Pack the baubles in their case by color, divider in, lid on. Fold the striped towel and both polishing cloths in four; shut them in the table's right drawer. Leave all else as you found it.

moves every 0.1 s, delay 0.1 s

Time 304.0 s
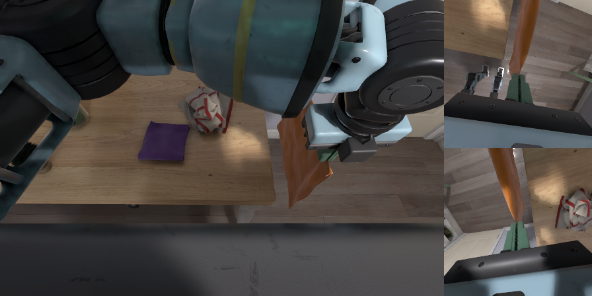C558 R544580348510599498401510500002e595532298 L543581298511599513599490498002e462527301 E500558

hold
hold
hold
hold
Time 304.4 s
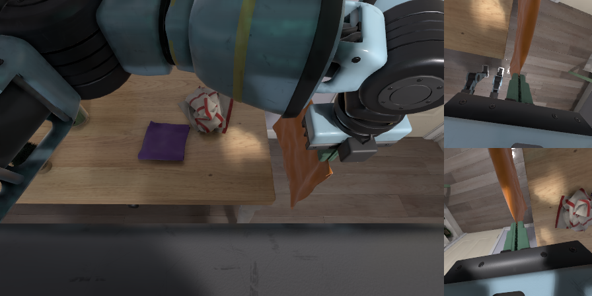C558 R544580348510599498401510500002e595532298 L543581298511599513599490498002e462527301 E500558

hold
hold
hold
hold
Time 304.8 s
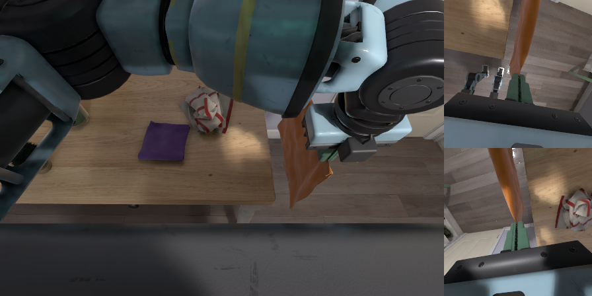C558 R544580348510599498401510500002e594532298 L543581298511599513599490498002e462527301 E500558

hold
hold
hold
hold
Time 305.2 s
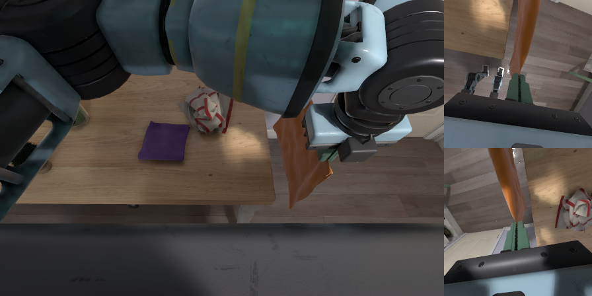C558 R544580348510599498401510500002e594532298 L543581298511599513599490498002e462527301 E500558

hold
hold
hold
hold
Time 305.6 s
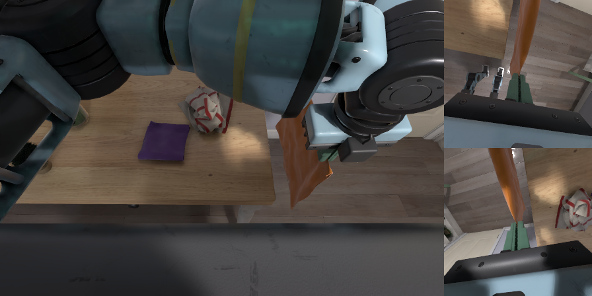C558 R544580348510599498401510500002e594532298 L543581298511599513599490498002e462527301 E500558

hold
hold
hold
hold
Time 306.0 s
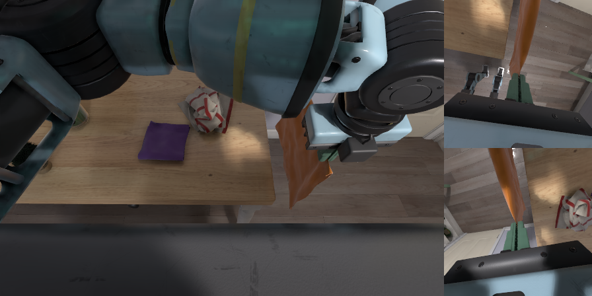C558 R544580348510599498401510500002e594532298 L543581298511599513599490498002e462527301 E500558

hold
hold
hold
R498507499 L498502499
R496514499500500501500 L496505499499499501500
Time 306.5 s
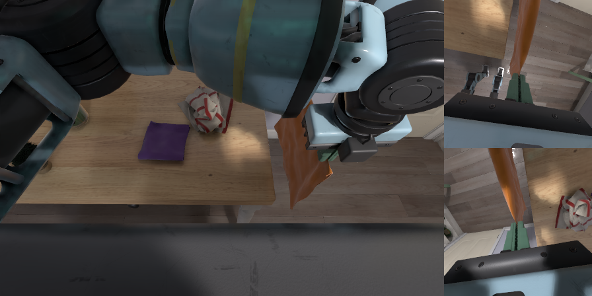C558 R543580348510599498401510500002e594532298 L543581298511599513599490498002e461527301 E500558

R493514499 L494505499
R491509499500500501500 L492503500500500501500
R485505499500500502500 L485501500500500502500
R479502500500500503500 L479500500500499504500
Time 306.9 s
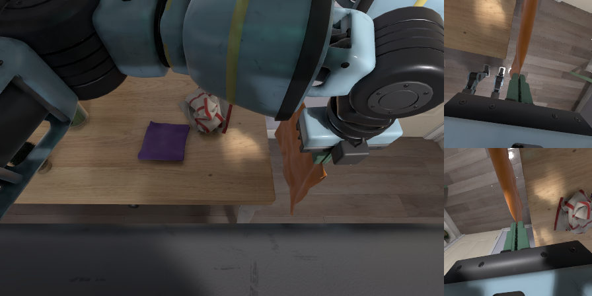C558 R540585348509600498400509500002e592535299 L540583297509599512600491498002e458528302 E500558

R474500500500500504500e486499505 L474500500500499504500e483493504
R471500500501500504500 L471500500500500503500
R472501500501500503500 L472501500500500503500
R475503500500500503500 L475503500500499503500
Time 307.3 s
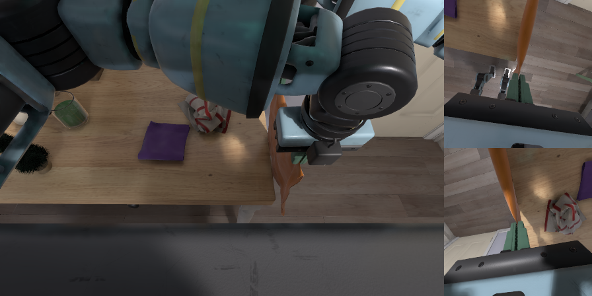C558 R529585348504600499400504501002e586535302 L528583298504599512600496499002e450526304 E500558

R479504500 L478504500500499503500
R480505500500500502500 L480505500500500503500
R481507500500500503500 L482507500500500503500
R483509500500499503500 L483509500
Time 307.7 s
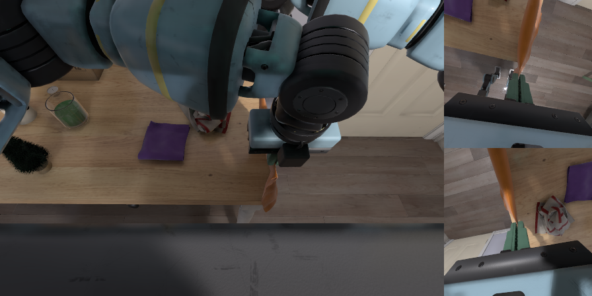C558 R519587348500600498400500501002e580537303 L519585297500599513600500499002e443526305 E500558

R484512500500499503500 L484511501500499502500
R484514500500500502500 L484514501500499503500
R483516500501500502500e489506502 L483517500500500503500
R482519499501500502500 L482519500500500502500
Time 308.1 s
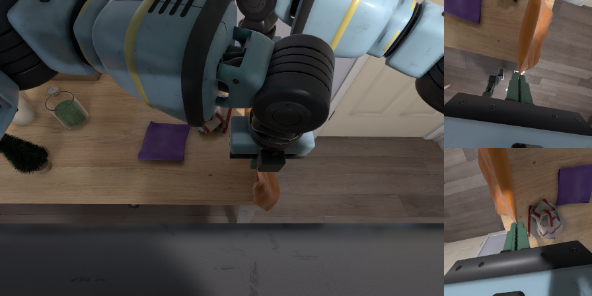C558 R512593348496600498400496500002e575541304 L512590298496599513600504500002e438529306 E500558

R481521499500500503500 L481520500500499502500
R480521500500500503500 L481520500500499503500e487506501
R482519500500500503500 L481520500500500503500e489506500
R483518500 L483519500500500503500e489507500
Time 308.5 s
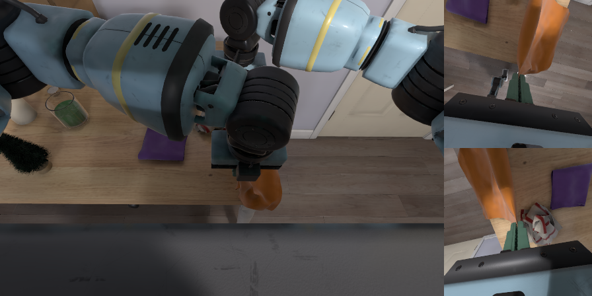C558 R504602348493600498400493500002e569546304 L503599297493599513600507501002e433532306 E500558

R484517500501500502500 L484519500e490508500
R485516500500500503500 L486518500500499502500
R492509500500500502500 L491510500
L497502500500500501500
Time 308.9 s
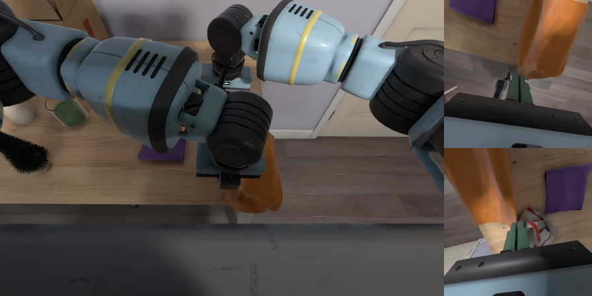C558 R497608348489599498401489501002e565549304 L497607297490599512599510501002e430535306 E500558

hold
R500500500
hold
hold
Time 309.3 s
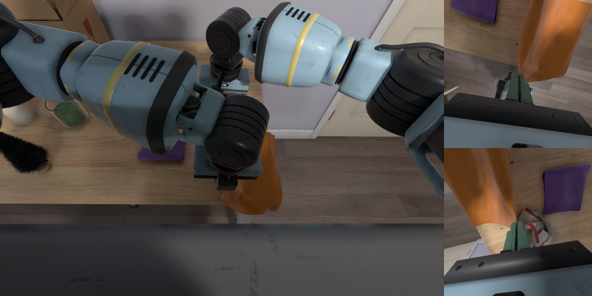C558 R497609348489599498401489500002e565550304 L497607297489599512599510501002e429535306 E500558

hold
hold
R494500500 L494501500
R488500500500500501500 L488502500500500501500
R485500500 L485503500
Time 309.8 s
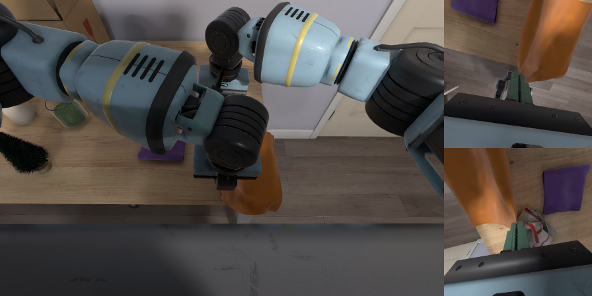C558 R495609348489599498401489500002e563550304 L495607297489599512599511501002e427535306 E500558

R486500500500500501500 L486503501500500501500
R487500500500500502500 L488502501500500502500
R488500500 L488502500
R489501500 L488502500500499502500
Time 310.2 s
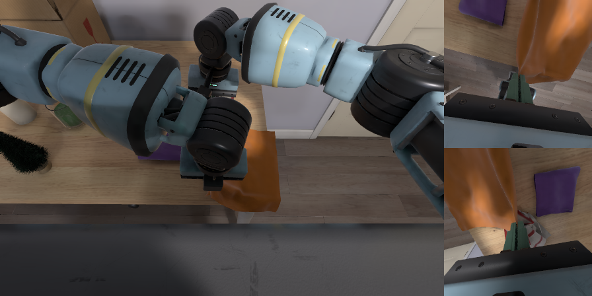C558 R489609348487599498401487501002e558550304 L489608298487598512599513501002e423536305 E500558

R489501500500500501500 L488502500
R493501500 L493501500
hold
R500500500 L500500500
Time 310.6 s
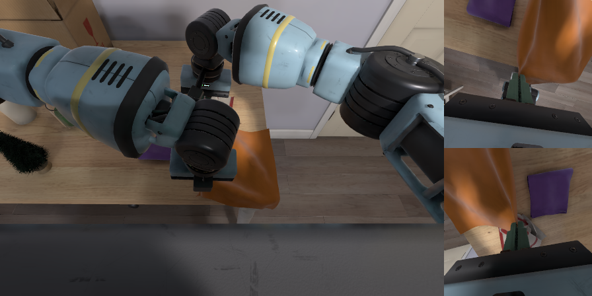C558 R486609348486599498401486501002e555551304 L486609298486598512599514502002e421536305 E500558

hold
hold
hold
hold
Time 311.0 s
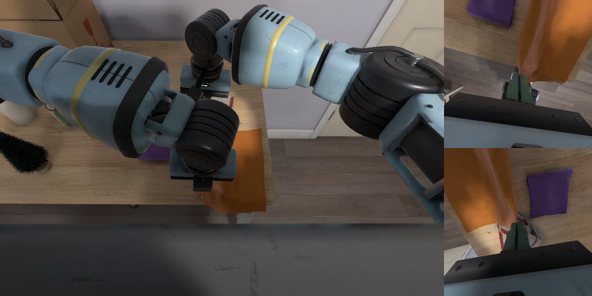C558 R486609348486599498401486501002e555551304 L485609298486598512599514502002e420536305 E500558

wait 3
Le498509499
Le495520499
Le495526498
Le496528497
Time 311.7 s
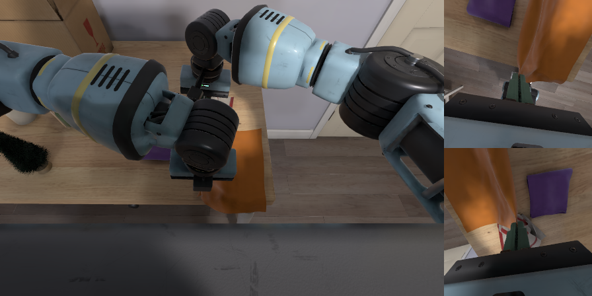C558 R486609348486599498401486501002e555551304 L485609297486598512599514502002e419543304 E500558

R501499500 L501499500e498525496
R508499500500501501500 L506500500500501501500e505517499
R517498500500503502500 L512500500500503501500
R522498500500503502500e525498501 L516500500500503501500
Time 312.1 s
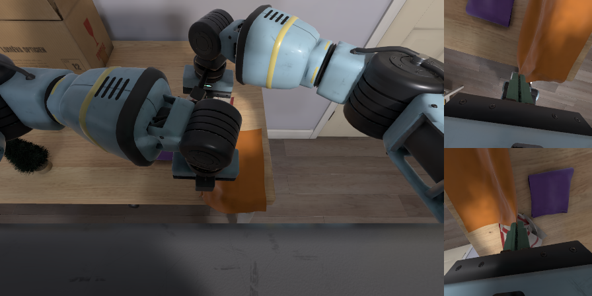C558 R489609348485599499401485503002e560551304 L488609298486598512599515499002e421550304 E500558

R522499500500503501500e524497500 L518500500500503502500
R522502500500502502500e525501498 L519502500500502502500
R523506500500501503500 L520506500501501503500
R523508501500501504500 L521509501501501503500
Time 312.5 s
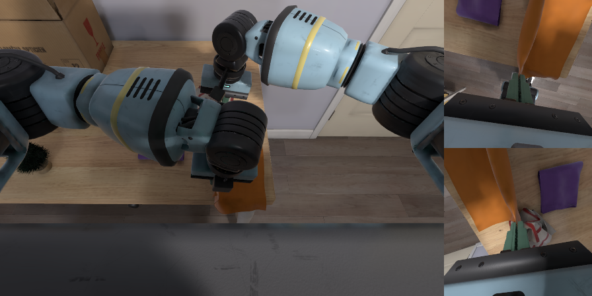C558 R499610348482598500402482506002e571551304 L496610298483598513598518497002e431551305 E500558

R523511501499501504500 L521512500500501503500
R519510502500501503500 L519511501500500503500
R516510501500501503500 L516510501500500503500
R514510500500500503500 L513510501501500503500
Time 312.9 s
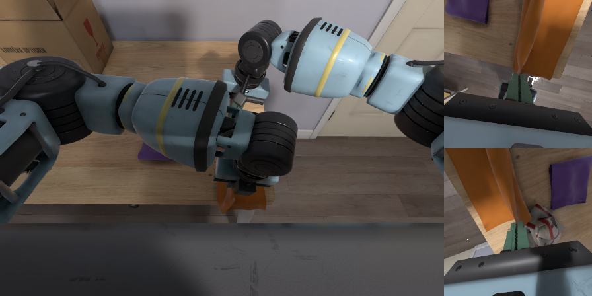C558 R508614348477597500403477507002e580555301 L504615298478597513597523496002e441554304 E500558

R514510500500500503500 L513511501501500503500
R514511501500500503500 L513511500500500503500
R514512501501501504500 L514513500500500503500
R515514501501501504500 L515515501501500503500
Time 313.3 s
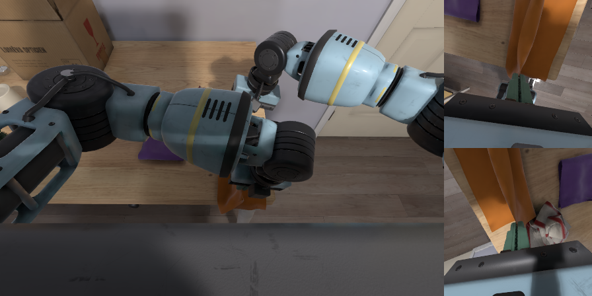C558 R514619349472596500404472508002e587559298 L510620298474595514596527496002e450556302 E500558

R516517501500500503500 L517517501501500503500
R516519501500500503500 L517518501500499503500
R516520501500500504500e513508493 L516518501500499503500
R514518501500500504500 L514517501500500503500e522505492
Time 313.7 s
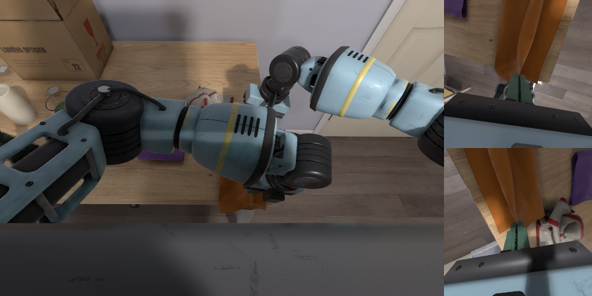C558 R521627349468595501406468508002e592562295 L517628299469594514595532497002e460560299 E500558

R513515501501500504500 L511516501501500504500e520505491
R510513501501500503500 L509514501501500503500e516511490
R508514500500501503500 L508513500500500503500e512516489
R504508500 L505508500e507512492
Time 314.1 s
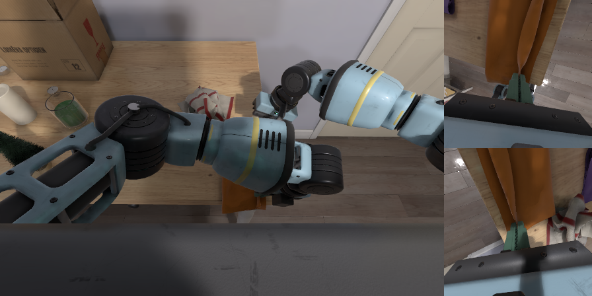C558 R525633349463593501407463508002e595566292 L522634299464592514593537497002e467565294 E500558

R502503500
hold
hold
hold
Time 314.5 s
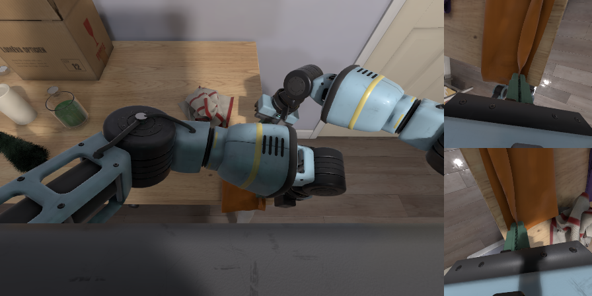C558 R526634349463593502408463508002e595566292 L522635299464592514593537497002e468566294 E500558

hold
R500500500 L500501500
R501501500500500500515 L501501500500500498514
R503500500500500500509 L503500500500501497509
R505499500500500501518 L504499501500501497512
R506497500 L506497500500500497500
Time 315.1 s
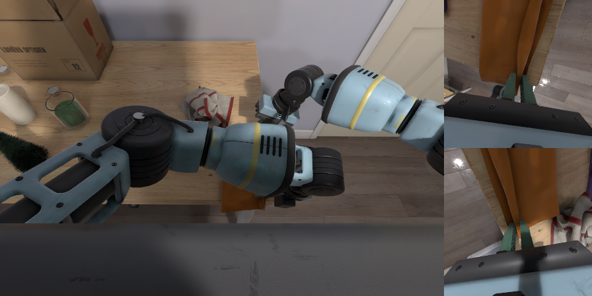C558 R527634349462593502408462508017e596566291 L523635299467593514594534496014e467566294 E500558

R507497500500500500507 L508497500500500496510
R509497500500500499500 L510497500500501495500
R510498500500500498500 L511498500499501494500
R511498500500500497500 L511498500499501493500
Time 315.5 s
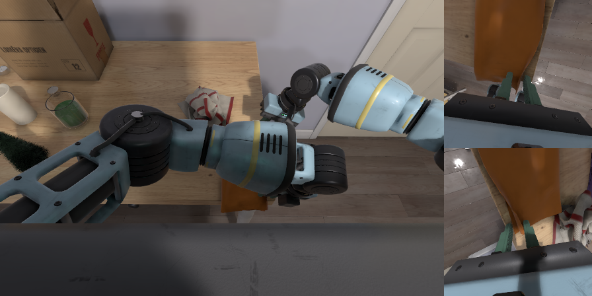C558 R531633349463593502407463508024e599565291 L527634299474595514596527496024e467566294 E500558

R512496500499500497504 L510496500499501493504
R512486500499501495500 L509486500499502492500
R511476500499503493500 L506476500500504492500
R508475498497506493500 L501477498500505493500
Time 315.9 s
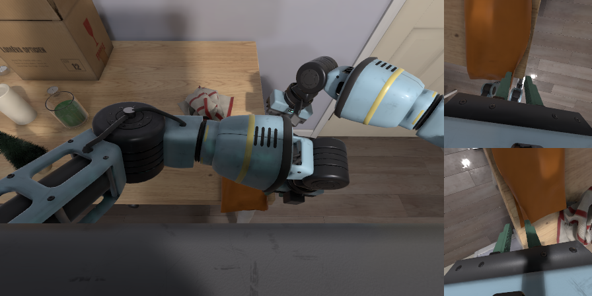C558 R536627349470595501405470510028e601561291 L531628299486598514598516492028e463564296 E500558

R504480494494509494500 L496483496500505495500
R502483490493510494500 L491488493500505496500e483493508
R502484487494510495503 L486490489500505496503
R502489483493510495500 L480493485500505496500
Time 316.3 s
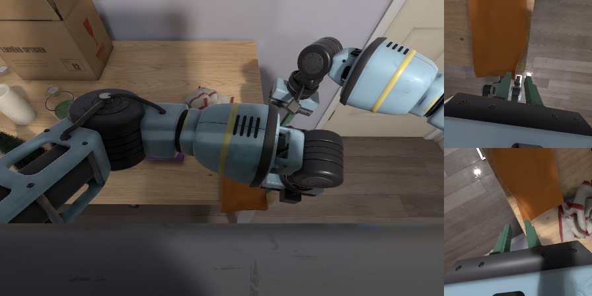C558 R537619345478598496406480526030e602556292 L527622296494599515598508484030e455562300 E500558

R501492482494510495500 L478495484500505497500
R500496488496506497500 L485498489499503498500
hold
hold
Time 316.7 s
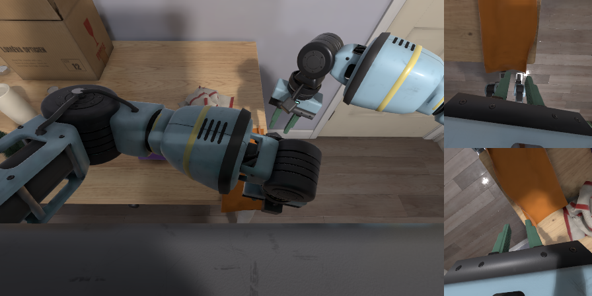C558 R538617340482598492408486536031e603555292 L521621291498599515598505480031e448562301 E500558

hold
hold
hold
hold
R498501493502506502500e509498495 L494501497503506500500
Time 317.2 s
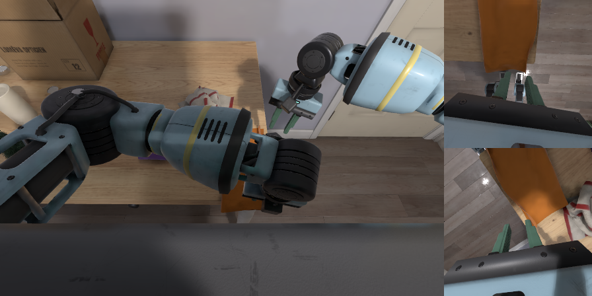C558 R538617340482598492408486536031e603555292 L521621291498599514598505480031e448562301 E500558

R497502486505512503500 L489502494506512499500
R497501483506514504500 L487503492507514499500
R497501484506514505500 L487503493507513499500
R497502485506514505500 L488503494507513499500
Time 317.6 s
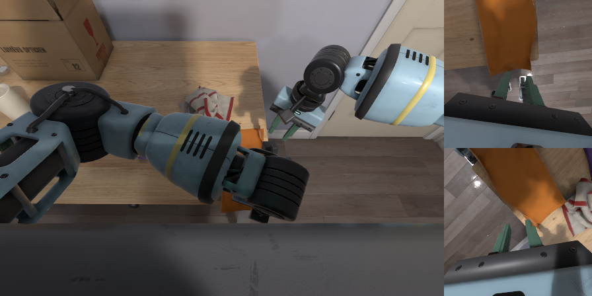C558 R536617334476597504417477551031e611556286 L516622289503597524592506462031e443561302 E500558

R497502485506514504503 L489503494506513499503
R497502485506514504500 L489503493506513499500e491494503
R497501485506513504500 L489503494507513499500e491493503
R498502485506513504500 L490504494507514500500
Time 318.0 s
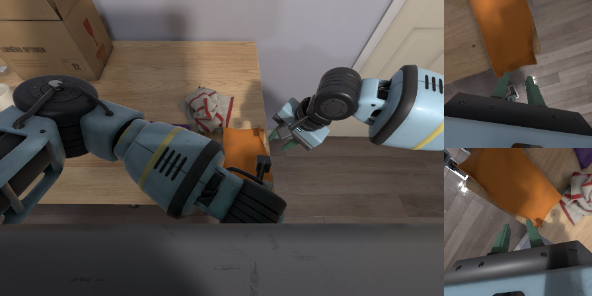C558 R535618327473594518431467565034e617558280 L511623286510594532583509445034e439559303 E500558

R498502486506514505500 L492504495506514500500
R498503486505514505500 L492504495506513499500
R498502486506514504500 L492503495507513499500
R498502487506514504500 L493504496507513499500
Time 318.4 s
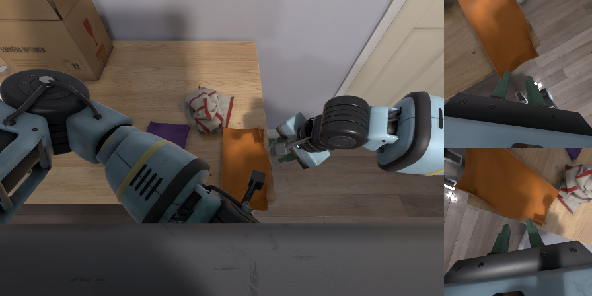C558 R534619321472590533449457574034e621562275 L508624283519590538570515431034e435558303 E500558

R498502487506513505503 L494504497507513499503
R498501487506509505500 L494504498508512502500
R498501487506506505500 L494504499509510505500
R498502488506505505500 L495504499510509506500e514494501
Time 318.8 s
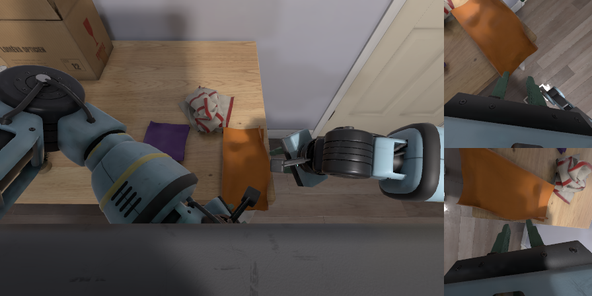C558 R533619315471584545464447576034e623566270 L505626283524586545556526422037e435556304 E500558

R498502489506505505500 L495504499511509506500e516494501
R498502489506505505500 L495504499511510506500
R498503489506504505500 L495505499511510506503
R498502490507504505500 L495505499511509506500
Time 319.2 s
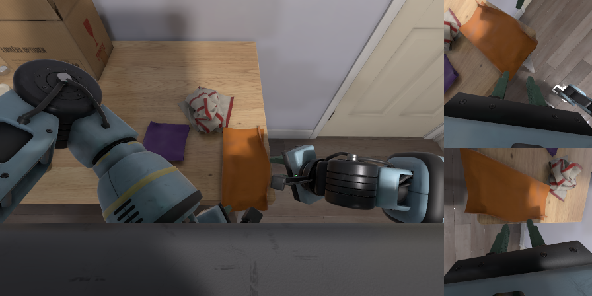C558 R532621311469578555473437573037e624571264 L503628282524580555541543420037e441555304 E500558

R498502490507505505500 L496505499511509506504
R498503489506505505500e501510489 L496505500511510506500
R498503489506505505503e501510489 L496505500510509506500
R499503489506505505500 L497505499510509506500
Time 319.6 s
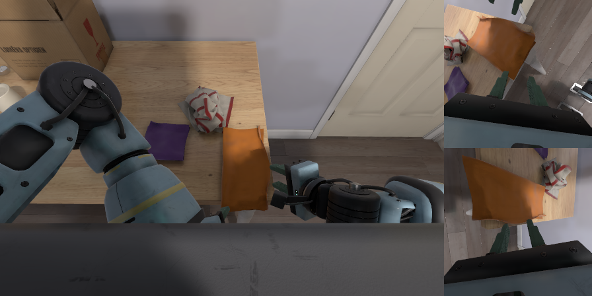C558 R532622306467569564484429568040e625576259 L501631282526572564526559423041e448555303 E500558

R499504488507504505500 L497505499511509506503e511507497
R499504487507504505500 L497505500511510506500e504513496
R499504486506505505500 L497506499511510505500e500516496
R499505485506505505500 L496506499511509505500e499516496
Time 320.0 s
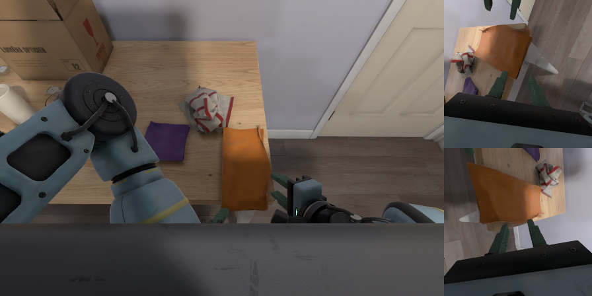C558 R531623301467560573494422562040e625581252 L500633282530563571509572432044e451560301 E500558

R500505483507504505503 L496506499511508505505e498516495
R501506478509502503500 L496507499512506504500e498521493
R501507473511500502503 L496507500513503501504e488532490
R501509472513499501500 L496507500513501499500e477540486
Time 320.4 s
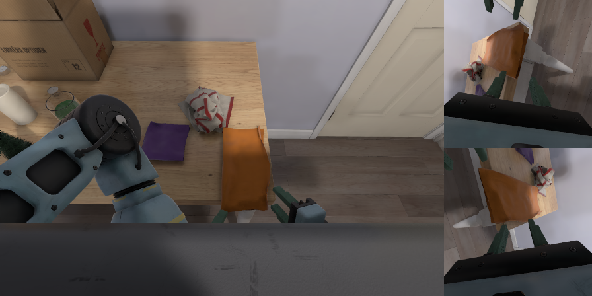C558 R531626291467548581500414551046e625586243 L498636282534552579499584445053e448570298 E500558

R500510475513499500508 L495506501514500499505e474539483
R497514482512499500500 L496506501513500499500e480532483
R493518489510500501508 L497506501512500500504e485526485
R488521493509500501500 L498505501512500500500e489522486
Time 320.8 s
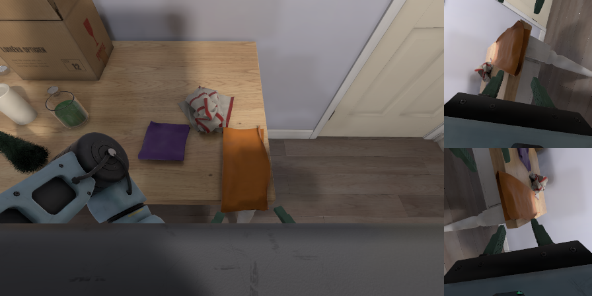C558 R530632283466533588500407535062e622592236 L496638282534535587500593463062e439584291 E500558

R485522496509500500500 L499504502511500499500e492517487
R489515498 L499503501507500500500e495510492
L499501500502500500500
R500501500500500500500
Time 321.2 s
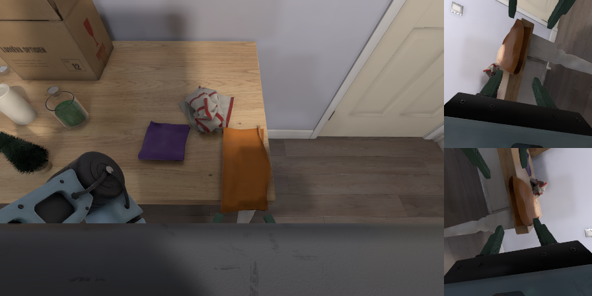C558 R526638282466526590500404528062e617598235 L496640282534526590500596473062e437589288 E500558

R501500500
hold
R499500501 L501500502
R496501509 L505501509e495500500
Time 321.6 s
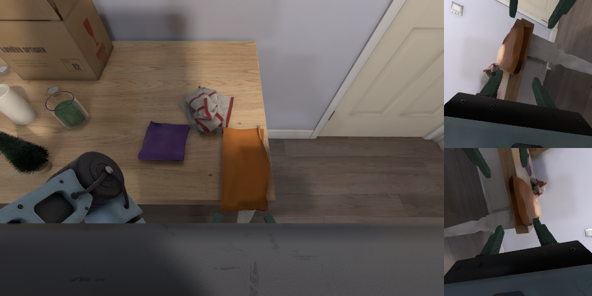C558 R526639282466526590500404528062e616598235 L496640283535526590500596472062e437589288 E500558

R494502516 L508502516e489501499
R493502519 L508502518e486502499
R493501519 L507501517e486502498
R494500518 L506500517e486502497
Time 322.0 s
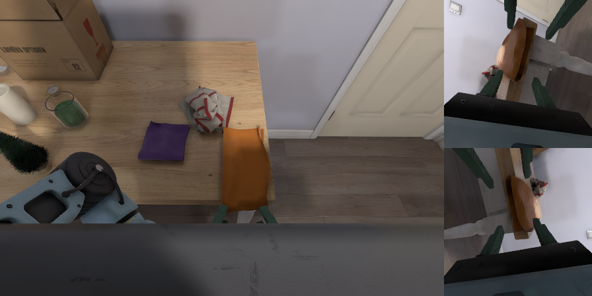C558 R523639290466526591500404528062e614599239 L499640290534526590500596472062e432590287 E500558

R494500515 L505500516e487502497
R497501509 L503500510e492502498
R499500503
hold
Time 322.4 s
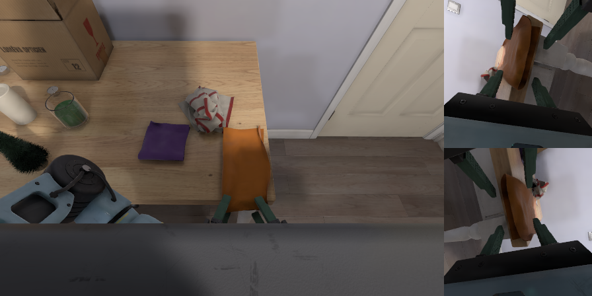C558 R522639294466526590500404528062e613600241 L501640294535526590500596472062e428590286 E500558

hold
R500500502 L499500501
R500500503 L500500503e494502497
R500500504 L500500504e491504495
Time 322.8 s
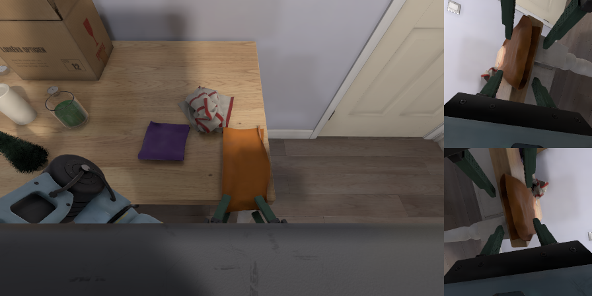C558 R522639295466526590500404528062e612600241 L501640295535526590500596472062e427591286 E500558

R500500504500500500489 L500500504500500500489e492504496
R500497502 L500497502e493503497
R500494500500500500485 L500495500500500500481e493502497
R500493499 L500493499e493502496
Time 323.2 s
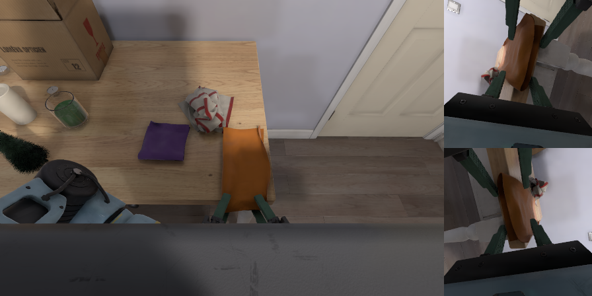C558 R522638296466526590500404528040e613599242 L501639296535526590500596472040e424592284 E500558

R500494499500500500487 L500494499500500500486e493503496
R500495499 L500495499e493503496
R501497499500500500486 L500496499500500500490e494504495
R501497499 L500497500500500500490e494504495
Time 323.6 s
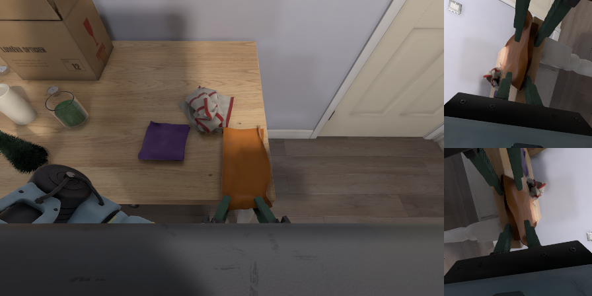C558 R522636295466526590500404528013e613599242 L501637295534526590500596472016e421594282 E500558

R500497499 L500498499500500500496e495504495
L500498499e497503497
hold
hold
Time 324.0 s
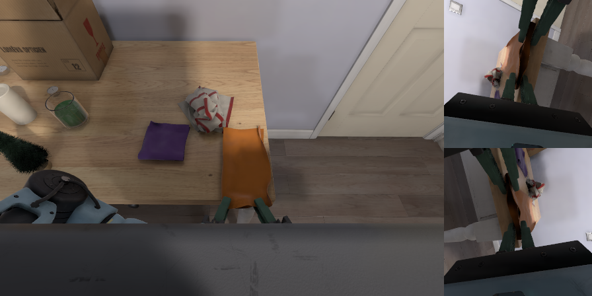C558 R522635295466526590500404528013e614599242 L501636295534526590500596472012e419595281 E500558

R500500500500500500494 L500500500501500500494
R500500500500500500494 L500500500501500500494
L500500500500500500495
R500500500500500500495
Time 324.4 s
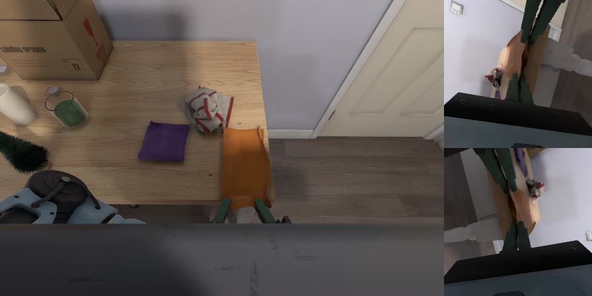C558 R522635295466526590500404528004e614599242 L501636295534526590500596473003e420595281 E500558

hold
hold
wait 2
R500493507496500500500 L500493507496500500500e491496500
R500486514492500500500 L500486514492500500500e483493501
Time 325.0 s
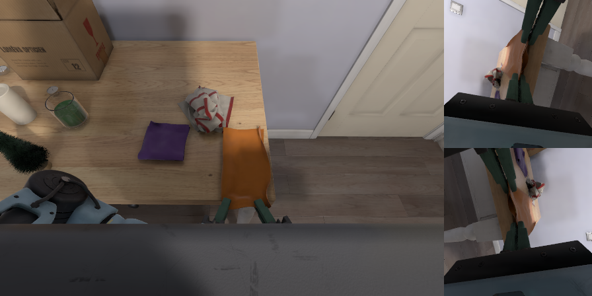C558 R522634296466528590501405530003e614598243 L501635296534528590500596470003e418594281 E500558

R500482518491500499500 L499482518491501500500e483488506
R500481519491500499500 L499481519491501500500e487483511
R501479521489500500500 L500479520489500500500e490479514
R501478523487500500500 L501478522487500500500
